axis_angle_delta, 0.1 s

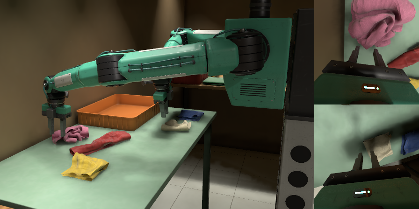R 439 -60 96, 0 -25 -97, -1 -97 25, 24. L 813 224 52, 7 0 -100, -100 -5 -7, 44. Base. Camera -22 1191 489, 36 -90 -26, -93 -37 -1

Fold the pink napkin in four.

left position: 0.1 0.0 -0.2; rotation: 0.05 0.27 -0.96 3.0; gripper: 5.4
base: 0.0 0.0 0.0
